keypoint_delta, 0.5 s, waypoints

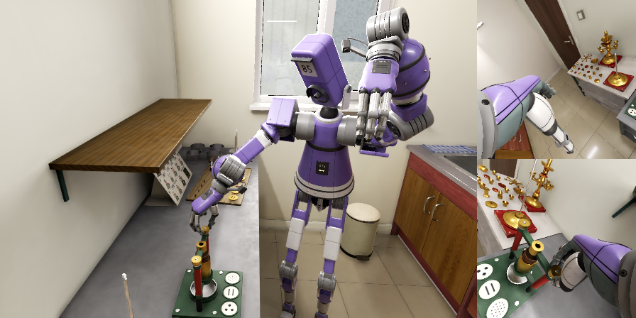R -107 572 781, -1 100 0, -91 -1 -42, 18, tips 8 31 123, 25 62 125, 6 65 125, -10 43 56. L 269 163 586, 0 100 0, 39 0 92, 96, tips 15 12 123, 21 -106 124, 4 -106 125, -13 -107 122. Base. Camera 783, 0 38 93, 100 0 0

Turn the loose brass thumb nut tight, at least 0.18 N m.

R499500501509499505491500497t500494500i499506500m501505500r500499500 L500500501500501499500501499 B500500500
